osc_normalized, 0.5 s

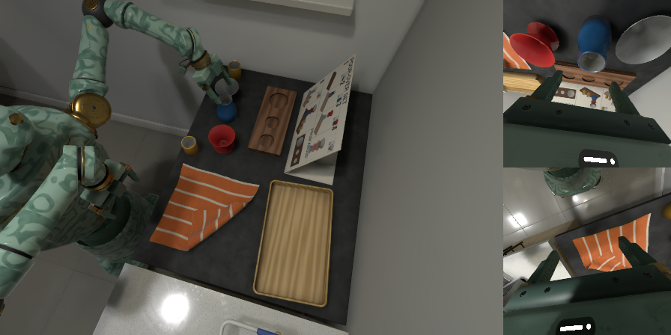R 344 53 205, 0 0 -100, 0 100 0, 110. L 424 542 156, 50 0 -87, -1 100 -1, 87. Base. Camera 791 -39 925, -18 39 -90, 92 38 -2

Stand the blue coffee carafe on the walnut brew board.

[0.000, 0.000, 0.000, 0.000, 0.000, 0.000, -1.00, -0.010, 0.004, 0.001, 0.000, 0.000, 0.000, -0.58, 0.000, 0.000, 0.000]
